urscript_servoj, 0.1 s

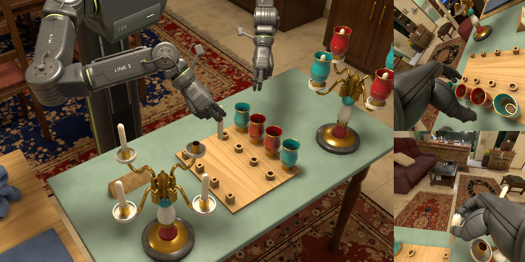R joints 74 46 -72 109 44 -67 101, 604 -119 369, 25 51 -83, 91 -42 1, 9, tips 13 28 104, 20 50 105, 5 50 105, -8 35 47, -18 35 43. L joints 75 66 -89 114 79 -44 0, 483 197 253, 0 0 -100, -65 76 0, 68, tips 13 1 105, 20 -79 106, 5 -79 105, -8 -33 56, -18 -33 50. Torso joints 818. Base. Camera 1187 -771 1090, -53 52 -67, 70 71 -1
servoj([1.2994, 0.8073, -1.2618, 1.8962, 0.7605, -1.1677, 1.7670]) # right
rq_move(225) # right
set_thumb([0.013, 0.028, 0.104]) # right
set_index([0.020, 0.050, 0.105]) # right
set_middle([0.005, 0.050, 0.105]) # right
set_ring([-0.008, 0.035, 0.047]) # right
set_little([-0.018, 0.035, 0.043]) # right
servoj([1.3135, 1.1472, -1.5526, 1.9967, 1.3824, -0.7669, -0.0056]) # left
rq_move(40) # left
set_thumb([0.013, 0.001, 0.105]) # left
set_index([0.020, -0.079, 0.106]) # left
set_middle([0.005, -0.079, 0.105]) # left
set_ring([-0.008, -0.033, 0.056]) # left
set_little([-0.018, -0.033, 0.050]) # left
set_torso([0.818])
set_base([0.000, 0.000, 0.0000])

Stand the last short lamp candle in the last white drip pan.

servoj([1.3410, 0.9637, -1.2013, 1.9617, 0.9108, -1.1671, 1.6596]) # right
rq_move(255) # right
set_thumb([0.013, 0.039, 0.100]) # right
set_index([0.019, 0.044, 0.103]) # right
set_middle([0.005, 0.044, 0.103]) # right
set_ring([-0.008, 0.035, 0.048]) # right
servoj([1.3085, 1.1450, -1.5556, 1.9938, 1.3760, -0.7616, -0.0046]) # left
rq_move(38) # left
set_thumb([0.012, 0.001, 0.105]) # left
set_middle([0.005, -0.080, 0.105]) # left
set_ring([-0.009, -0.033, 0.056]) # left
set_little([-0.018, -0.033, 0.049]) # left
set_torso([0.821])
set_base([0.000, 0.000, 0.0003])
